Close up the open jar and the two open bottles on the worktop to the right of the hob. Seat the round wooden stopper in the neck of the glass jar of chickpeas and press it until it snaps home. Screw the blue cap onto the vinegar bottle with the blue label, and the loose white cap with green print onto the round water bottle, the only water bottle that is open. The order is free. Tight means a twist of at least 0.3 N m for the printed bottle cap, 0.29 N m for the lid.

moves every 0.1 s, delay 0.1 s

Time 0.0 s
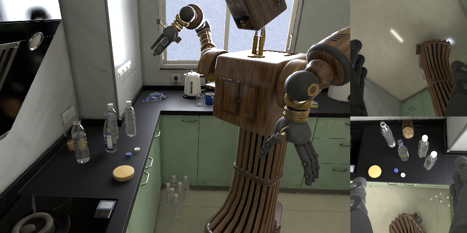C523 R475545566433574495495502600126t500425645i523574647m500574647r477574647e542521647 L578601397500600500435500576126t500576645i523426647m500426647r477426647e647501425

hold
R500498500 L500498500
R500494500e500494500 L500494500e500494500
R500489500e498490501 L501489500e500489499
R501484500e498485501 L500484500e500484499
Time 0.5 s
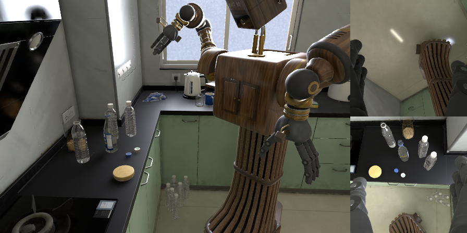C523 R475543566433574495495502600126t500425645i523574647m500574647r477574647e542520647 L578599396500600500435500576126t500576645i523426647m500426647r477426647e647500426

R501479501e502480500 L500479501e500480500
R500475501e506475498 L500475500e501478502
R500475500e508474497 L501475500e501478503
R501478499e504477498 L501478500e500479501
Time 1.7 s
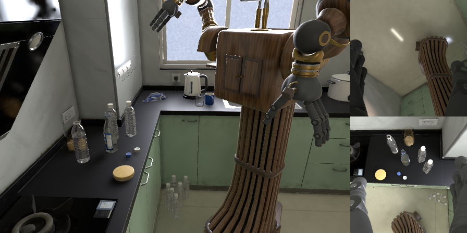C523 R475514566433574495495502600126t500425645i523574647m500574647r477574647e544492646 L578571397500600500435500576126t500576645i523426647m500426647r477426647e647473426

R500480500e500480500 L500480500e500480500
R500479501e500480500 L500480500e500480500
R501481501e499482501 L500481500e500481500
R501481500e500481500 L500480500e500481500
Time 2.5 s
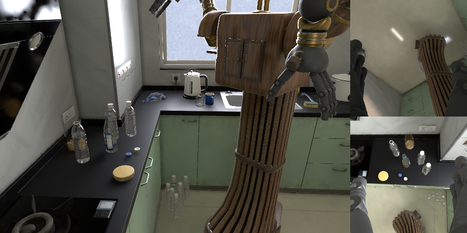C523 R475497566433574495495502600126t500425645i523574647m500574647r477574647e544474647 L578554396500600500435500576126t500576645i523426647m500426647r477426647e647455426

R500494500e494495502 L500494501e500492498
hold
hold
hold
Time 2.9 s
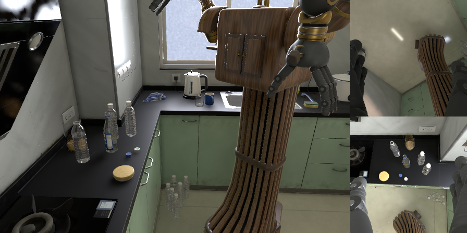C523 R475495566433574495495502600126t500425645i523574647m500574647r477574647e541471648 L577551397500600500435500576126t500576645i523426647m500426647r477426647e647451425

hold
hold
hold
L500500500
L501500499501499501500
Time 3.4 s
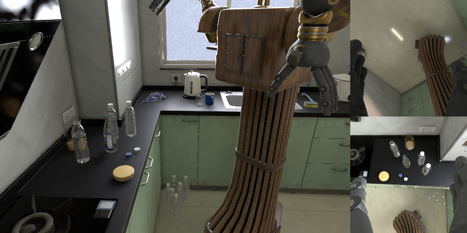C523 R475495566433574495495502600126t500425645i523574647m500574647r477574647e542471647 L578551397500600500435500576126t500576645i523426647m500426647r477426647e647451425

L502501499
L503502499501498502500
L503502500502497503500
L503502501502497503500
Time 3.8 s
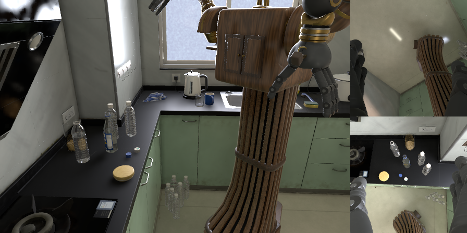C523 R475495565433574495495502600126t500425645i523574647m500574647r477574647e542471647 L578552396498600501433498574126t500576645i523426647m500426647r477426647e650454424

L502502500502497503500
L500504499503497504500
L500505498503497504500
L502506499503496504500
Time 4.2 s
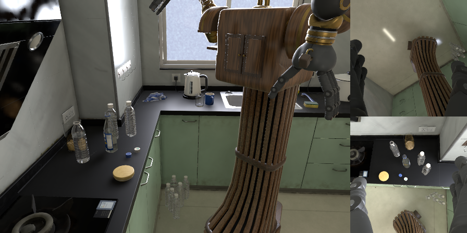C523 R475495566433574495495502600126t500425645i523574647m500574647r477574647e542471647 L579554396492600505430491571126t500576645i523426647m500426647r477426647e657460420

L502506500504495505500
L502507501504495505500
L502508501504495505500
R500500500 L499508502504495505500
